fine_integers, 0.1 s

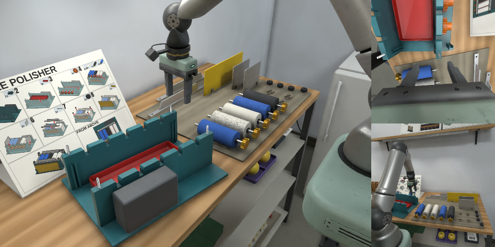R 568 77 1000, 0 1 -100, 99 -13 0, 66. Base. Camera 35 725 1408, 53 -67 -52, -79 -61 0
56780,7666,99955,-23563,-20722,-74,6554,0,0,0

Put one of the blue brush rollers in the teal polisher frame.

55721,6714,99829,-25122,-18797,5,6554,2,-2,0
